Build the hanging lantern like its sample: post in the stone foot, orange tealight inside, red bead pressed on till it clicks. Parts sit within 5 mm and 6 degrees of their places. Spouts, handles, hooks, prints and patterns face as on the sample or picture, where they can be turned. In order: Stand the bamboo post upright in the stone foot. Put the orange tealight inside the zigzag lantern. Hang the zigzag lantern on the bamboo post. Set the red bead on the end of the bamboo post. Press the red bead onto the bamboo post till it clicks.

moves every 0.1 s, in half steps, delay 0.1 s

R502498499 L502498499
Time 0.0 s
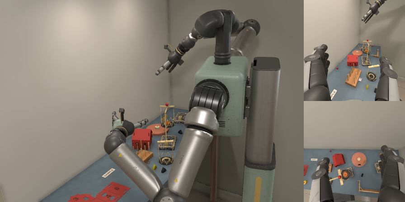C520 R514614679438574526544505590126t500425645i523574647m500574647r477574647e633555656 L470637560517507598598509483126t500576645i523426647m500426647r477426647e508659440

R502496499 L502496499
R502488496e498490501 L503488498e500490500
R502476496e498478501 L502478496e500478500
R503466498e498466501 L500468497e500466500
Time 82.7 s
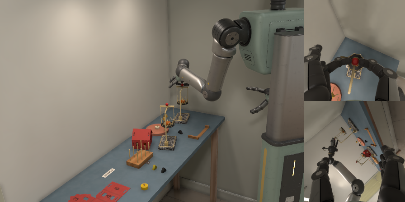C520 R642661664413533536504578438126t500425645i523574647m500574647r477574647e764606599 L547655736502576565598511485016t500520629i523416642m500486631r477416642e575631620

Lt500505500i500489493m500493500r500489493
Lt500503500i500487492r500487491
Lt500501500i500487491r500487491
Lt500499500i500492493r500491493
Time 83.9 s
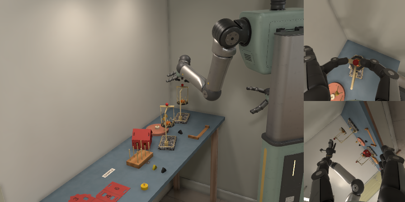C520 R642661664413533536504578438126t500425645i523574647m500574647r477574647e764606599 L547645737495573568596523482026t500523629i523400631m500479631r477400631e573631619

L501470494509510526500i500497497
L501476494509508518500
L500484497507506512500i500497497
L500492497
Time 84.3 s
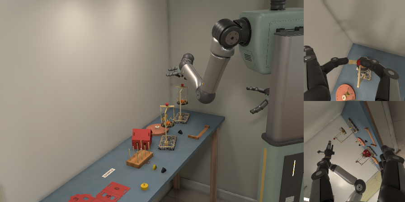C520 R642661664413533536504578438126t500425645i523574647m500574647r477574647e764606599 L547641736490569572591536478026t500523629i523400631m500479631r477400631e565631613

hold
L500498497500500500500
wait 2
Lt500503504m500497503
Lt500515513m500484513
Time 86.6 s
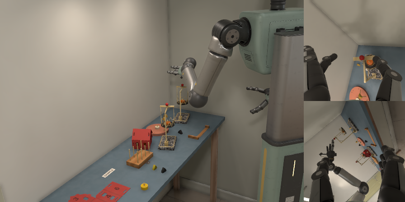C520 R642661664413533536504578438126t500425645i523574647m500574647r477574647e764606599 L547641731486558580577558472087t500556645i523400632m500452646r477400632e551630596

L498504484511508522500t500491500m500512500
L500506487511508522500t500491500m500512500
L503508488510508523500t500491500m500505500
L502512486510506523500t500491500m500505500
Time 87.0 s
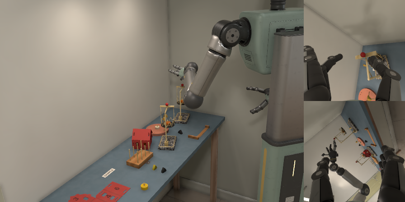C520 R642661664413533536504578438126t500425645i523574647m500574647r477574647e764606599 L547642728483549586564571472064t500547645i523400632m500465646r477400632e545627589

L502514486510506523500t500492500m500504500
L503516488510506523500t500491500e488494481
L506518488510506523500t500498500m500501500
L505520486510506523500t500496499i500498498m500507499r500498498
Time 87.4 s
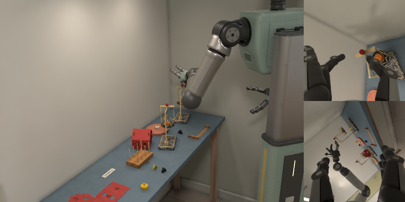C520 R642661664413533536504578438126t500425645i523574647m500574647r477574647e764606599 L548645726479540589550583475051t500538645i523400632m500469646r477400632e543626585

L506522485510506523500t500498500i500497497m500501500r500497497
L508522487510506523500t500495500
L510522490510506523500t500499500m500499500
L508524491508504524500t500495499i500498498m500507498r500498498
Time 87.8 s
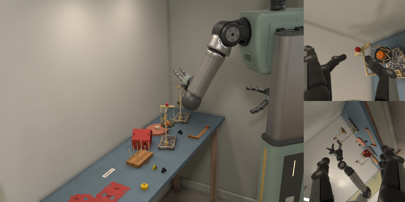C520 R642661664413533536504578438126t500425645i523574647m500574647r477574647e764606599 L549650723477528593532593480046t500535645i523401632m500471646r477401632e544627582

L508524494508506524500t500498500i500496497m500499500r500497497
L506522498510506523500t500498500m500497501r500496496
L501516502510506523500r500496496
L502514506507506522500
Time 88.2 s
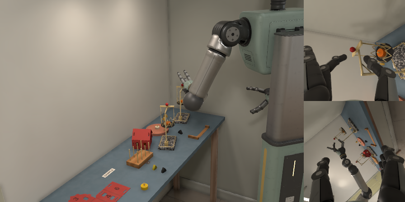C520 R642661664413533536504578438126t500425645i523574647m500574647r477574647e764606600 L550655723477518596514598485044t500533645i523398630m500470647r477402633e546628582

L500508513506506518500
L497504520504504512500
L494500519502502506500
L496498515r500496496
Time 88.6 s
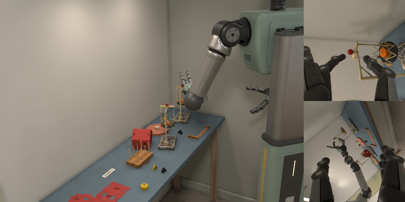C520 R642661664413533536504578438126t500425645i523574647m500574647r477574647e764606600 L550656727478513597504599488045t500532645i523397629m500470647r477402633e546628586

hold
L500498500500500500500
hold
Lr500496496
L499500498
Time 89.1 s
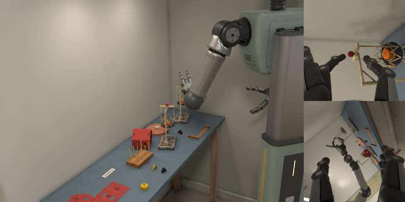C520 R642661664413533536504578438126t500425645i523574647m500574647r477574647e764606599 L550656728479513597503599488045t500532645i523397629m500470647r477402633e546628587

L497500502
L496498508
L495498514r500496496
L495498516
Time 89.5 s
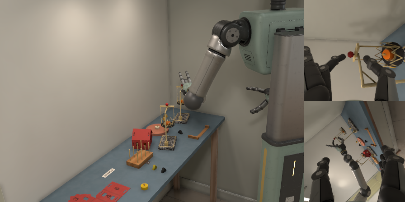C520 R642661664413533536504578438126t500425645i523574647m500574647r477574647e764606599 L549656731479513597503599488045t500532645i523397629m500470647r477403634e546628589

L495498516
L497498512
L498498507
Lr500496497
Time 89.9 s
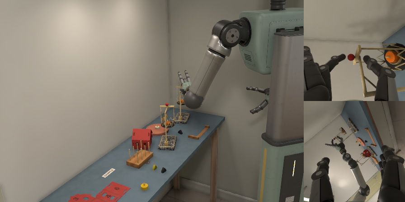C520 R642661664413533536504578438126t500425645i523574647m500574647r477574647e764606599 L548656733479513597503599488045t500532645i523397629m500470647r477403634e547628591

hold
L502498499m500501500r500495495
Lt500496500m500505500
Lt500495500
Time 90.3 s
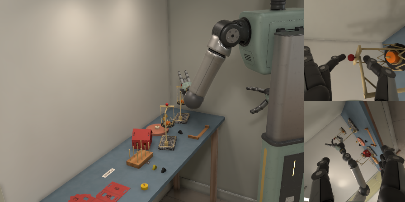C520 R642661664413533536504578438126t500425645i523574647m500574647r477574647e764606599 L548656733479513597503599488041t500531645i523397629m500472647r477401633e547629592

Lm500505500
Lt500495500m500505500
Lt500495500m500505500
Lm500501500
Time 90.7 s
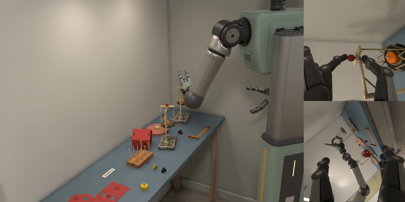C520 R642661664413533536504578438126t500425645i523574647m500574647r477574647e764606599 L548656733479513597503599488033t500526645i523397629m500476647r477402633e547629592

Lt500499500m500504499
Lt500491497i500503503m500516494r500497498
Lt500481493i500506505m500532486r500500499
Lt500471487i500506505m500543476r500503503
Li500506505m500542476r500506505
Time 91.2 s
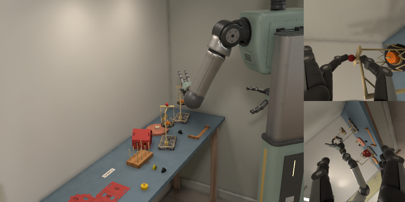C520 R642661664413533536504578438126t500425645i523574647m500574647r477574647e764606599 L548656734479512597503599488028t500524644i523402633m500479646r477402633e547629592

Lt500471487i500506505m500542476r500506505
Li500506505r500507505
Li500506504
Lm500542476r500504503
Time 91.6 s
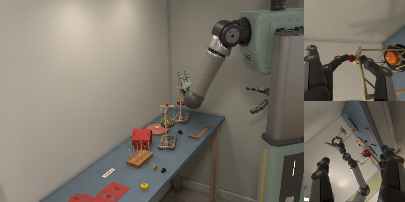C520 R642661664413533536504578438126t500425645i523574647m500574647r477574647e764606599 L548656734479513597503599488027t500523644i523409639m500479646r477410639e547629592

Li500503502r500505503
Li500504503r500504502
Li500504503r500501501
Li500501501r500502501
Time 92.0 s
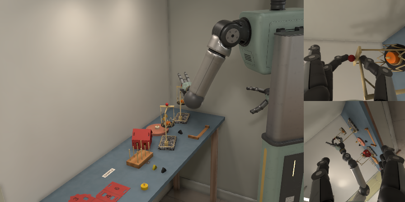C520 R642661664413533536504578438126t500425645i523574647m500574647r477574647e764606599 L548656733479512597503599488027t500523644i523413642m500479646r477413641e547629592

Li500498499r500503501
Lr500501500
Lr500502501
Lr500504502
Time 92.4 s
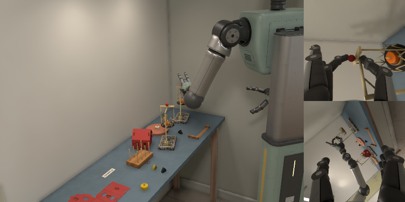C520 R642661664413533536504578438126t500425645i523574647m500574647r477574647e764606599 L548656734479512597503599488027t500523644i523412640m500479646r477416642e547629592

hold
hold
Lr500502501
Lr500502501
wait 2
Lr500501500
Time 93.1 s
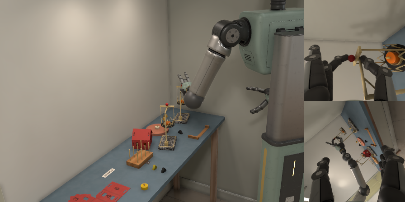C520 R642661664413533536504578438126t500425645i523574647m500574647r477574647e764606599 L548656734479512597503599488027t500523644i523411640m500479646r477423645e547629592

hold
Lr500501500
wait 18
L498498501
L498500507
L499500508
hold
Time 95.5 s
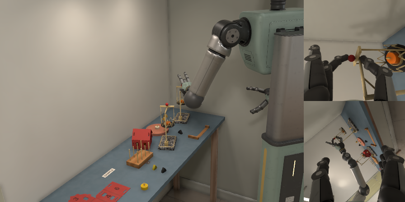C520 R642661664413533536504578438126t500425645i523574647m500574647r477574647e764606599 L548657735479513597503599488027t500523644i523411640m500479646r477423645e547629593

hold
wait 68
Lm500542477
L500498500
hold
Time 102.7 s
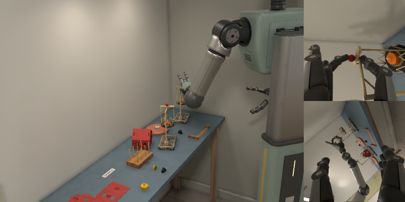C520 R642661664413533536504578438126t500425645i523574647m500574647r477574647e764606599 L548657735479513597503599488027t500523644i523411640m500479646r477423645e547629593

Lt500478491m500533484
Lt500492498m500512496
Lt500501500m500500501
Lm500499500
Lt500501500
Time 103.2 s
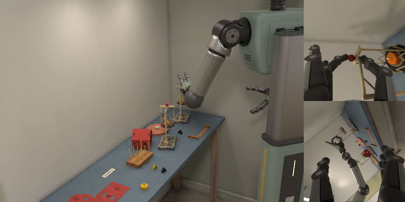C520 R642661664413533536504578438126t500425645i523574647m500574647r477574647e764606599 L548657735479513597503599488031t500525644i523411640m500477647r477423645e548629593

Lm500500499
Lt500502500m500498499
Lt500507500i500496497m500493500r500492496
Lt500508500i500493495r500484491
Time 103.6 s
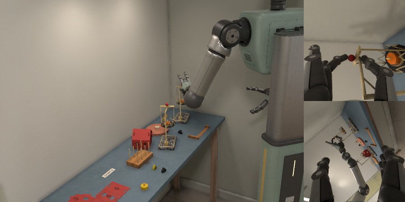C520 R642661664413533536504578438126t500425645i523574647m500574647r477574647e764606599 L548657735479513597503599488039t500529644i523410639m500473646r477419643e547629593

Lt500508500i500490492r500483491
L499498496t500503500m500498500r500484489
L502498486t500504501m500496500r500489492
L505498471t500506501i500497498m500493500r500493494
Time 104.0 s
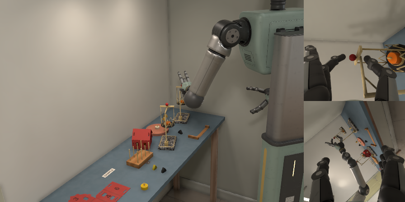C520 R642661664413533536504578438126t500425645i523574647m500574647r477574647e764606599 L548656734479513597503599488049t500535645i523404635m500468647r477400631e547629592

L509500456t500509500m500490500e490496467
L512500446t500511500i500496497m500489500r500499499
L514498439t500512500i500495495m500488500r500496497
L516498438t500513500m500488500r500496496
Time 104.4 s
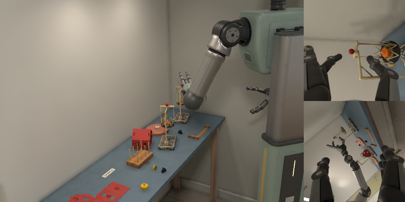C520 R642661664413533536504578438126t500425645i523574647m500574647r477574647e764606599 L551656722479513597503599488073t500546645i523401632m500455647r477399630e545628583

L511500452t500511500i500496496m500490500r500498498
L509500468t500507500i500496496
L505498484i500496496
Lt500501500
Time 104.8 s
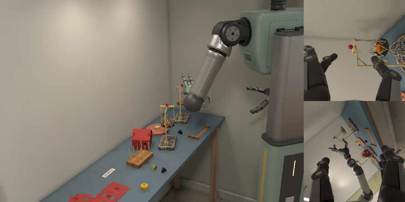C520 R642661664413533536504578438126t500425645i523574647m500574647r477574647e764606600 L553656716479513597503599488089t500554645i523401633m500448647r477397629e545627577

hold
hold
Li500496496
hold
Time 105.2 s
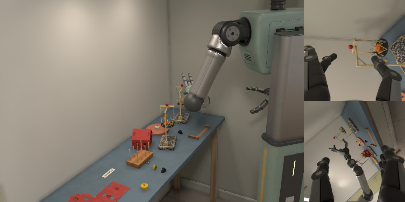C520 R642661664413533536504578438126t500425645i523574647m500574647r477574647e764606600 L553656716479513597503599488089t500554645i523402633m500447647r477397629e545627577

hold
Li500496496
hold
hold
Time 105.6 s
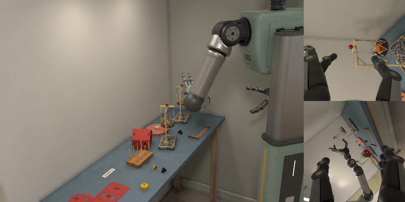C520 R642661664413533536504578438126t500425645i523574647m500574647r477574647e764606600 L553656716479513597503599488089t500554645i523402633m500447647r477397629e545627577

hold
Li500496496
hold
hold
hold
Li500496496
hold
hold
hold
Li500496496
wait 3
Li500496497
hold
hold
Li500496496
hold
Li500496497
Li500497498
Li500497497
hold
Li500498498
done
